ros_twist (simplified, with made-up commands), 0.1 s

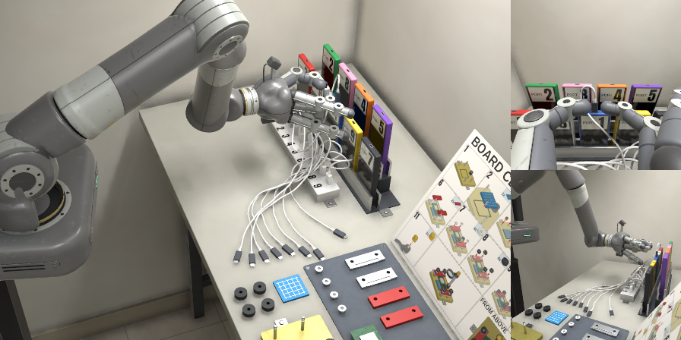R 652 400 191, 96 26 -8, 26 -97 -3, 15, tips 0 -20 158, 30 125 157, 0 18 160, -30 124 157. Base. Camera 361 -1024 1251, 7 74 -67, 100 -9 1

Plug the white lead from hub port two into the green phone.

twist: {linear: {x: -0.155, y: -0.090, z: 0.012}, angular: {x: -0.12, y: 0.20, z: 0.09}}
gripper: {position: 0.014}
thumb: {thumb_x: 0.000, thumb_y: 0.000, thumb_z: 0.000}
index: {index_x: 0.000, index_y: 0.000, index_z: 0.000}
middle: {middle_x: 0.000, middle_y: 0.000, middle_z: 0.000}
ring: {ring_x: 0.000, ring_y: 0.000, ring_z: 0.000}
cmd_vel: {linear: {x: 0.000, y: 0.000}, angular: {z: 0.00}}
